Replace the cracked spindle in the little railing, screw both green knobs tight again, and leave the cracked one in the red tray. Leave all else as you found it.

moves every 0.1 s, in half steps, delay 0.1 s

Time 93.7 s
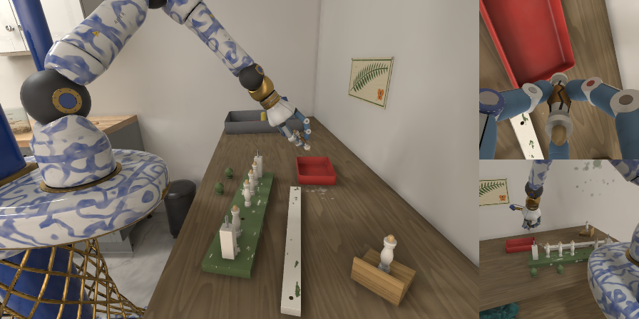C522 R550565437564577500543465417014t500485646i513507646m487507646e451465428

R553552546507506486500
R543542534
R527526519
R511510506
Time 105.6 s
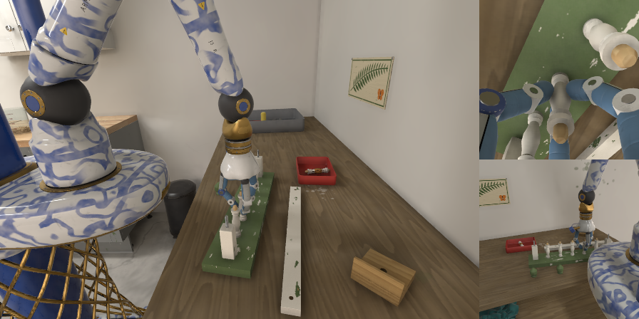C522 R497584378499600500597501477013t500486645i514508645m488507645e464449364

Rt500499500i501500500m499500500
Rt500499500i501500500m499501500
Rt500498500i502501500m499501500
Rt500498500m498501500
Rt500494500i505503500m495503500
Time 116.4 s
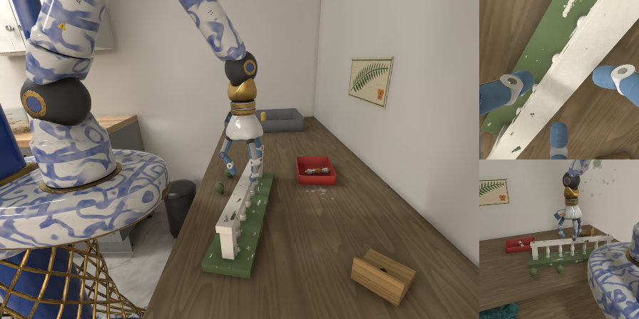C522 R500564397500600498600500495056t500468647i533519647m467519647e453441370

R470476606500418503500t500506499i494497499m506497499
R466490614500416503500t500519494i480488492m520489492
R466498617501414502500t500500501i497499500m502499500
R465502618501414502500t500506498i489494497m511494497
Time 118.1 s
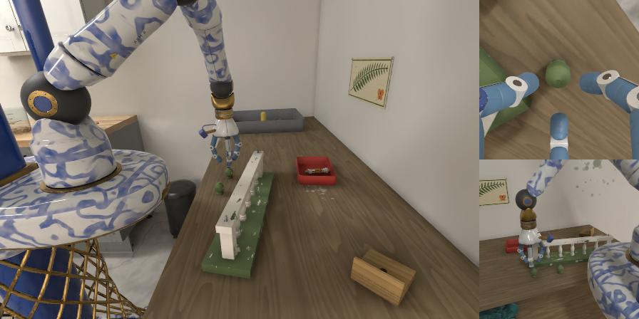C522 R484581447499600500479500598042t500471647i525515647m475514647e475463390

R502554499498500501500
R499546498
R499528498
hold
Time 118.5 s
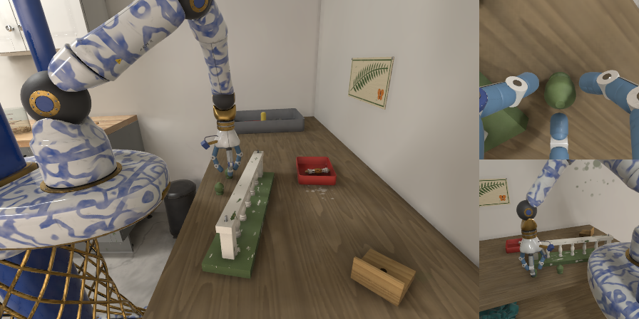C522 R484592447498600499479500598042t500471647i525515647m475515647e478468394

R502500499
hold
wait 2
Rt500506500i495497500m504497500
Rt500510500
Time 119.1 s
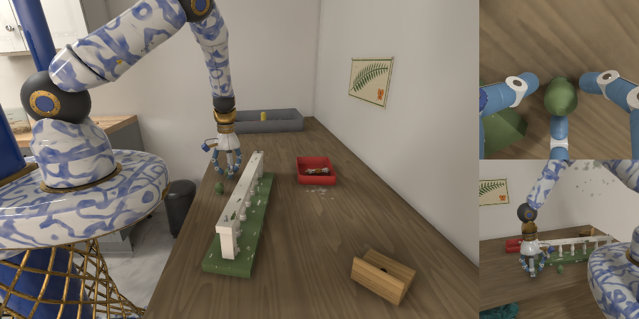C522 R485592447499600499479500598041t500472647i525514647m475514647e478468394

Rt500505500m505497500
Rt500505500i495497500m505498500
Ri495497500m505498500
Rt500503499i497498499m503499499
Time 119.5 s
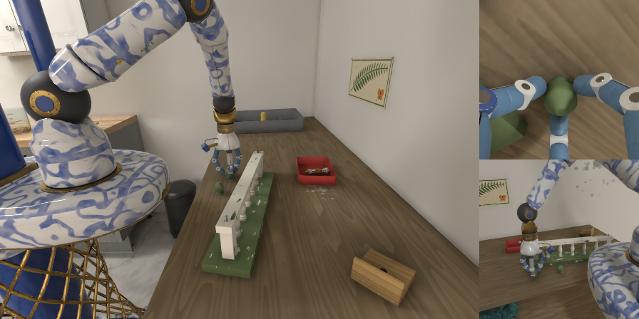C522 R485592447499600499479500598028t500479647i519511647m480511647e478468394

Rt500506497i492496496m507496496
Rt500511495i487493493m513492493
R500484500500486500500t500512494i484491491m516491491e504498486
R500456500500462500500m515491492
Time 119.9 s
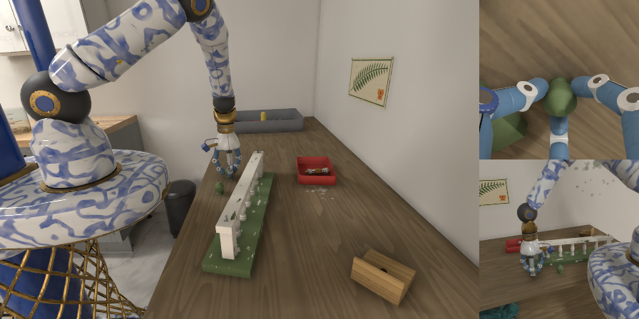C522 R485591447499600499475500597024t500481646i518510646m482510646e478468392

R500424500501436502500t500511495i485492492
R500396500501412502500
R513384497501396502500
R535386491500392500500e498486430
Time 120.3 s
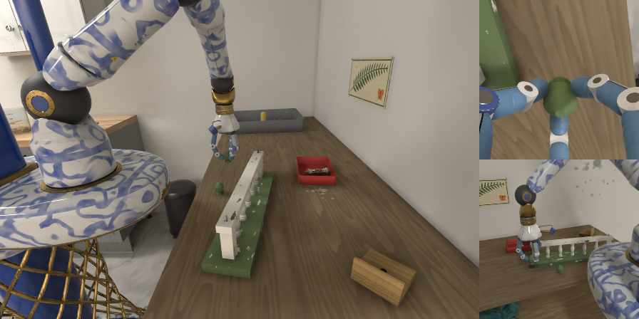C522 R486570447499600500423499564024t500481645i518510646m482510646e475461381

R564412482500392500500
R591454474501392502500
R594490474501410502500
R577510479500440500500
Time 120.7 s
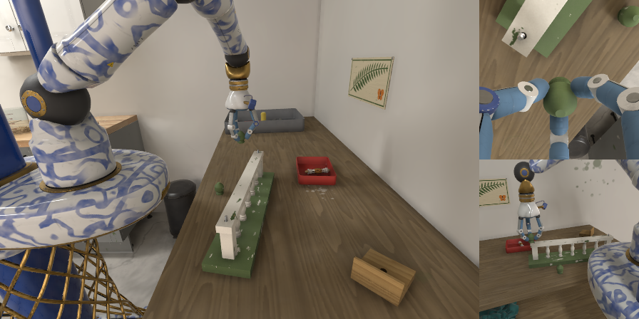C522 R501558443499600500400499500024t500481645i518510646m482510646e478464371

R546514486502468499500
R520510496502488499500
hold
hold
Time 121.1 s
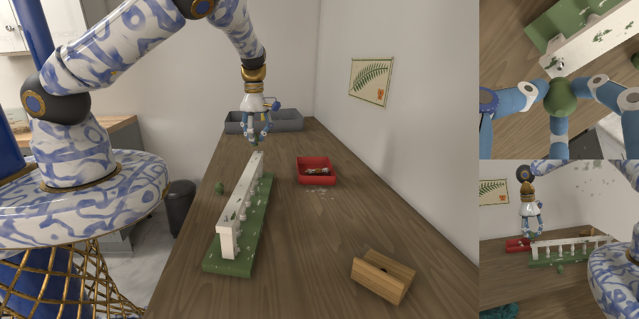C522 R509560441499600500402499479024t500481645i518510646m482510646e483471368

hold
hold
R508504488
R519508479
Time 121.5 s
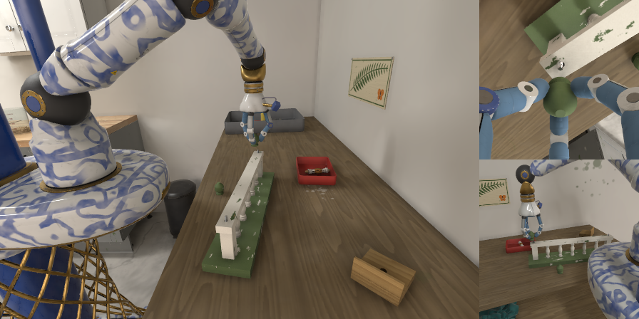C522 R510560440499600500402499479024t500481645i518510646m482510646e483471368

R514510483
R505510493
R500510500
R500512500
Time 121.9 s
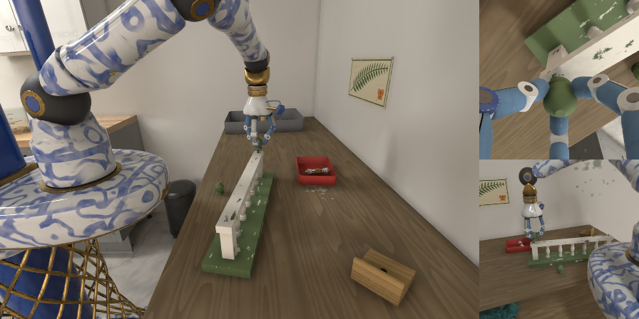C522 R512563438499600501402499479024t500481645i518510646m482510646e483472366

R500516500
R500516500
R500508500
R500506500
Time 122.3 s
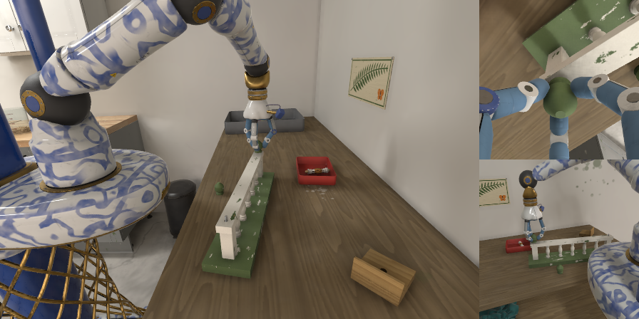C522 R512565438499600501402499479024t500481645i518510646m482510646e484473367

Ri485493493m515492493
hold
R500506500500502500500
R500506500497514500500
R500506500497534500500e500498506
R500506500499570498500
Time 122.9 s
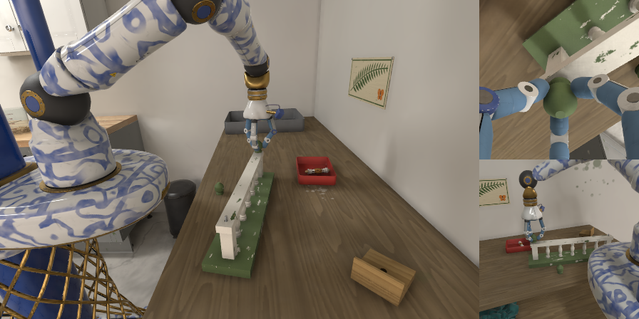C522 R512565438499600500401499483024t500482645i518510646m482511646e484473367

R500506500500602500500
R500504500500616500500
R500504500500618500500e486478520
R500504500500618500500i484494493
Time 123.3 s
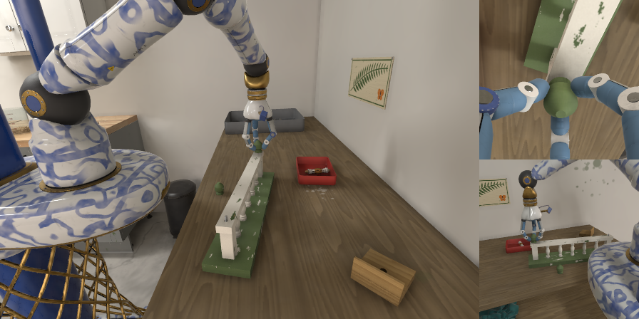C522 R512565438500600500418500558024t500482645i518510646m483511645e480467372

R501504502500620500500
R501504502499620498500
R501504502499618498500m513490493
R503504500500618500500
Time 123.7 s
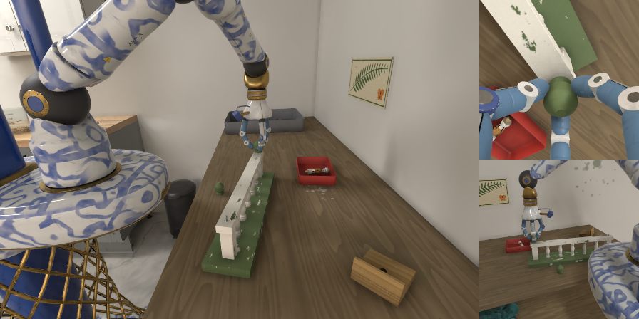C522 R511565438500600499494501600024t500481645i519510646m483511645e476461378

R504504502500620500500i483495492m512490493e485486526
R504504502500620500500
R503504500499618498500
R503504500499618498500
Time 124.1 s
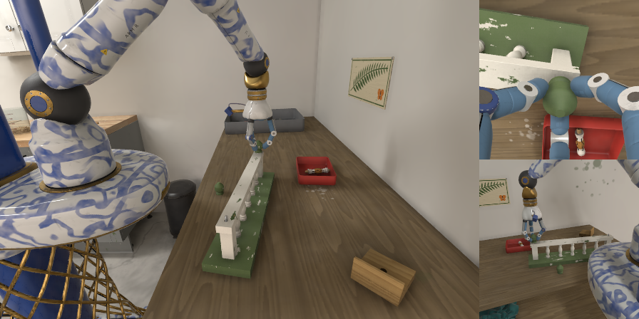C522 R511565438499600500566501575024t500481646i518509645m483510645e473458382

R503504500500620497500
R503502500500620497500
R503502500500618500500e485492526
R504502499500618500500
